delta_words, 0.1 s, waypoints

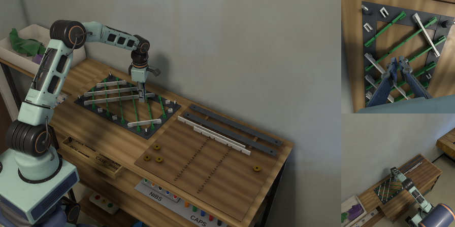R -133 1067 1283, -1 100 0, -18 0 -98, 8. Base. Camera 1147, 0 67 74, 100 0 0

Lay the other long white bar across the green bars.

R right 49 near 25 cw 5 tipright 1 open 1 B500500500
